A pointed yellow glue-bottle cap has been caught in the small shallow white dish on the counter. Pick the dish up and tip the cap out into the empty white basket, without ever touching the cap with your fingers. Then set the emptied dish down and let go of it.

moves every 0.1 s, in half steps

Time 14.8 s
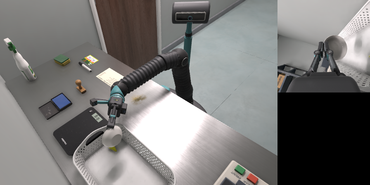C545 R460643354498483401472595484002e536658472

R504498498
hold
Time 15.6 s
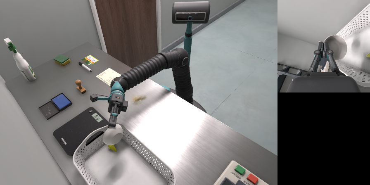C545 R462641355500492400461592493002e537657473

R522470540524500530500
R524474550526500530500
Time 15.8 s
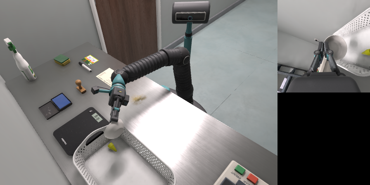C545 R464638359500500400451587500002e539657475

R526476562526502530500
R528482566526500530500
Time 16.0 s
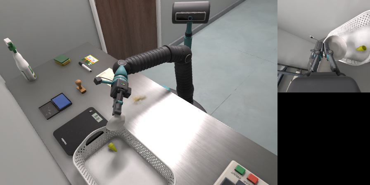C545 R467635366499510400442581509002e543656478

R530488570526500530500
R530494574526500528500
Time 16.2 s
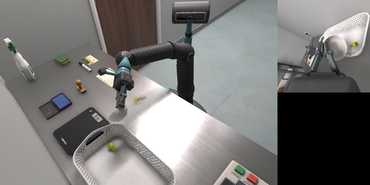C545 R470634373497519402433572516002e547656481

R532502578528500528500
R530512578528500528500
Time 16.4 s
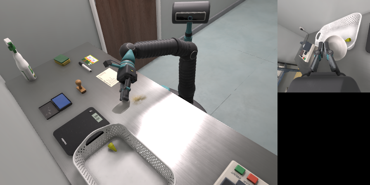C545 R473634382494528404426563523002e552656484

R528520576528500528500
R528526574528498528500
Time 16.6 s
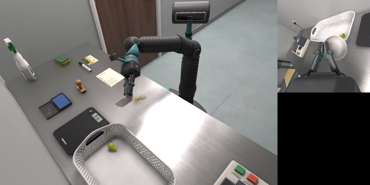C545 R476636390491536407420552528002e557656487

R528532574528498528500
R528536570528498526500
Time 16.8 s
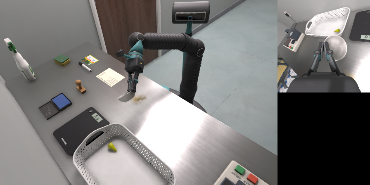C545 R479639398487544411415541533002e563656490

R524542566530498526500
R522548560530498528500
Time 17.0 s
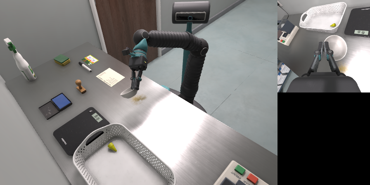C545 R481643406483551416411529536002e568657493

R522550556530498528500
R520550552530498526500
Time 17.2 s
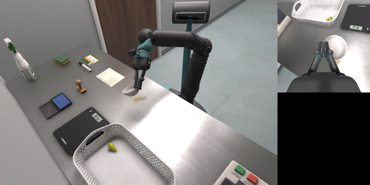C545 R484649412477558421408515537002e574658495

R516550548530498526500
R516550544530498526500
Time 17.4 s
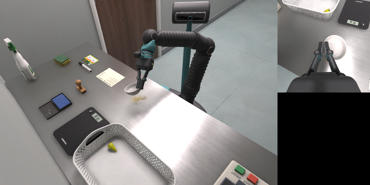C545 R485654417472563428407502538002e579660498

R516550540530498526500
R514552536528496526500
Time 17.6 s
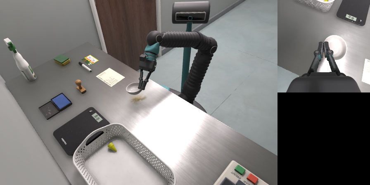C545 R487660421466568435408489536002e583662501

R510548532522496520500
R508544526514498512500
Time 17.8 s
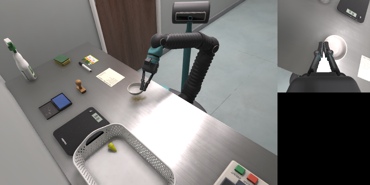C545 R488665425462570440408478533002e587664505

R504536518
R504530510
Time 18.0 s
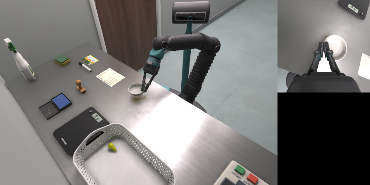C545 R489669427460570441409475533002e589665506

R500522504
R500516502
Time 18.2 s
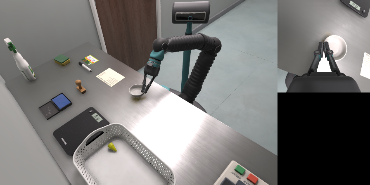C545 R489672428460570441409476533002e590665506

R500508500502500500500
hold
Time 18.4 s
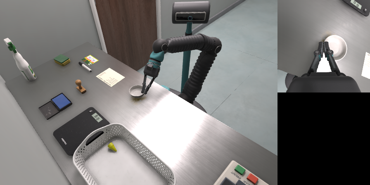C545 R489673428460571442409475533002e590665506

R500500500
hold
hold
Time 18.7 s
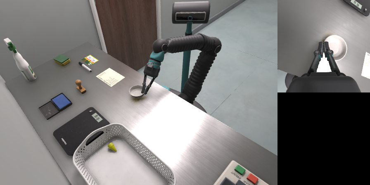C545 R489673428460571442409475532002e590665506

hold
hold
R498500500
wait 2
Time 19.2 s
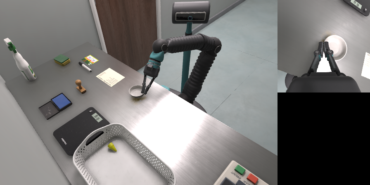C545 R489673428460571442409475532002e590665506

hold
R500500500500500500540
R500500500500500500540
R500500500500500502540
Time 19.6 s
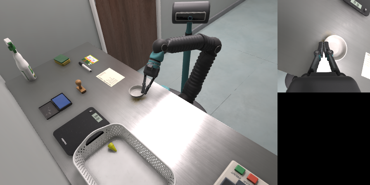C545 R489673428460571442409475532005e590665506

R500500500500500502540
R500500500500500500529
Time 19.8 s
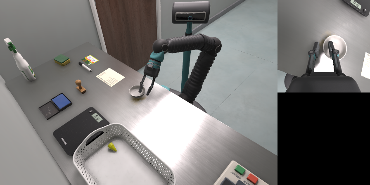C545 R489673428460571442409475532038e590665507

hold
hold
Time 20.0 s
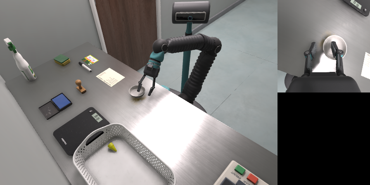C545 R489673428460571442409475532045e590665506

hold
R504490500
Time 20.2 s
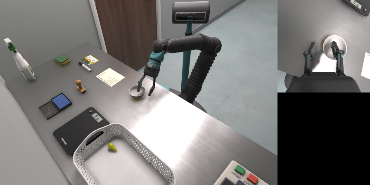C545 R489673428460571442409475532048e590665506

R508472500
R514452504
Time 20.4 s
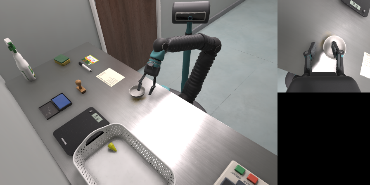C545 R489670428460571442409475533048e590665507

R518438512
R522432524
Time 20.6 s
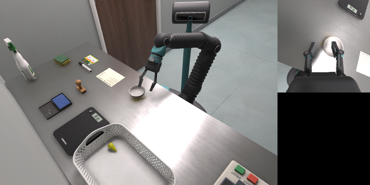C545 R491664429460571442409475533048e590665506

R524430538
R526438546
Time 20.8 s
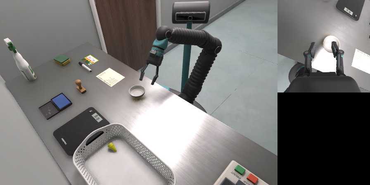C545 R494656433460571442409475533048e591665504

R522452546
R514470534
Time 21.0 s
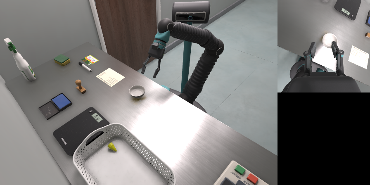C545 R496651438460571442409475533048e593665501

hold
R502498502
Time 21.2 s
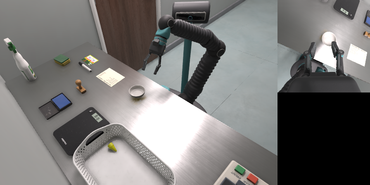C545 R497649440460571442409475533048e594665499

hold
R500500500
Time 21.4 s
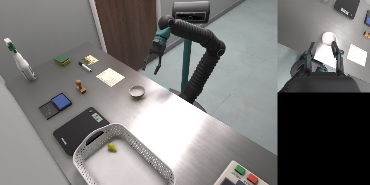C545 R497649440460571442409475532048e594665499

hold
hold
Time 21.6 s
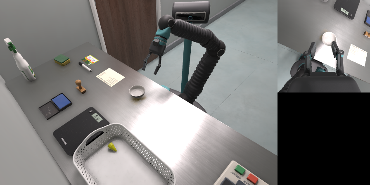C545 R497649440460571442409475532048e594665499

hold
hold
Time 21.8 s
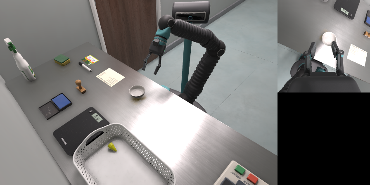C545 R497649440460571442409475532048e594665499

hold
hold
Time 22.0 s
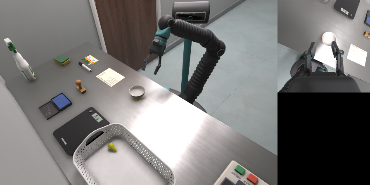C545 R497649440460571442409475532048e594665499

done
